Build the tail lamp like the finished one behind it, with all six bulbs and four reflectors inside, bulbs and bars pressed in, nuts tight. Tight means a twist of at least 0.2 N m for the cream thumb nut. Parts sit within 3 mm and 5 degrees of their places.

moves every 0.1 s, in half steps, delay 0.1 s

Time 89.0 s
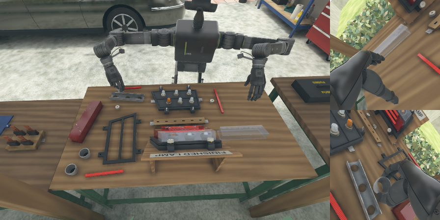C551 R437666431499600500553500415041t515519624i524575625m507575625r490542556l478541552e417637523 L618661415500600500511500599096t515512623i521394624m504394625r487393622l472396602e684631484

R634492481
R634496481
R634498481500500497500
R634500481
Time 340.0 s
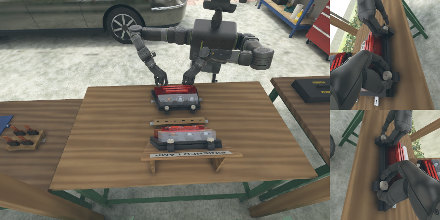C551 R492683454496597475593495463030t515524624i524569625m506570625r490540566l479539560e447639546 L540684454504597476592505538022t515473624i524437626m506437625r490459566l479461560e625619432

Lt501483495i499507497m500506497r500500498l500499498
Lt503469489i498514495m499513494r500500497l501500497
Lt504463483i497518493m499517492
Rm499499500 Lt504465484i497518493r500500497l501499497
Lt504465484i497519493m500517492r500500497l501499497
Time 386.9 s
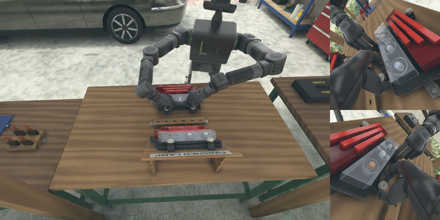C551 R501684404505600501597495523030t515525624i524570625m506570625r490540566l479540559e479637470 L545683410495600500600505504030t517473624i523430625m506427626r490460566l479461559e646625430

L518500446t498502500m499507498
L501502448t497503500m499512497
L468502464i498507499m500512497
L445502493i498511499m500504499e435502497
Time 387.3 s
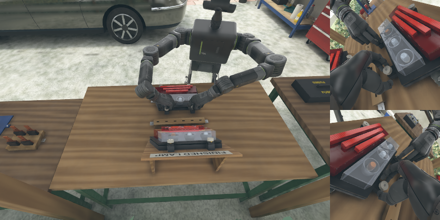C551 R501684404505600501597495523030t515525624i524570625m506570625r490540566l479540559e479637470 L545683401495600500600505504032t516475624i525424626m506431625r490460566l479461559e642629430

L452498525m500499500e457490501
L477496543i500501500m500497501e493482504
L495496556i500499500e508480503
L503496557t508494500i500498500
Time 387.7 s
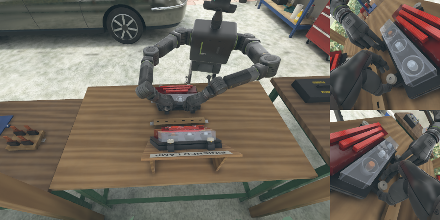C551 R502684403505600501597495523030t515525624i524570625m506570625r490540566l479540559e479637470 L538684404495600499600505505035t506482624i524432625m506431625r490460566l479461559e637626430

L518496540t512489500
L531498507t507489499
L526502481t505496500
L519502461t499501500i501502500
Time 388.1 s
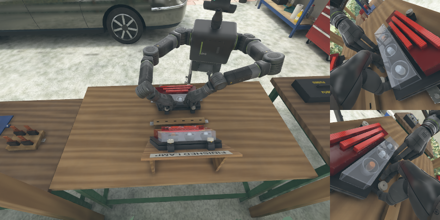C551 R501684404505600501597495523030t515525624i524570625m506570625r490540566l479540559e479637470 L541684410495600500600505505028t517473624i523430625m506431625r490460566l479461559e642625430

L509498451
L505496458t497503500
R501498501 L501494477
hold
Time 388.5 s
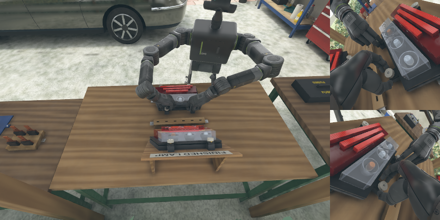C551 R502684404505600501597495523030t515525624i524570625m506570625r490540566l479540559e479637470 L542684401495600500600505504030t515475624i524431625m506431625r490460566l479461559e640629430

hold
hold
L503498500
L508498500
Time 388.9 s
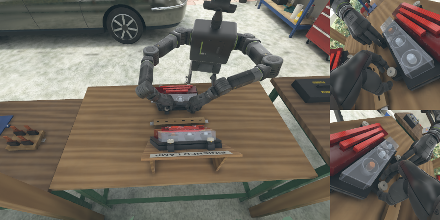C551 R502684404505600501597495523030t515525624i524570625m506570625r490540566l479540559e479637470 L542683401495600500600505504030t515476624i524431625m506431625r490460566l479461559e640629430

L524498503
L534496510e530492503
L527496527
L513498545
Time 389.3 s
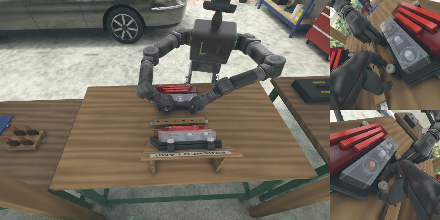C551 R501684404505600501597495523030t515525624i524570625m506570625r490540566l479540559e479637470 L546683402495600499600505505035t515476624i523421627m506431625r490460566l479461559e645627430

L509500560i500512498
L495500554i500516498
L462502535i499515497m501509498e460494498
L442500502i500503499m501513497
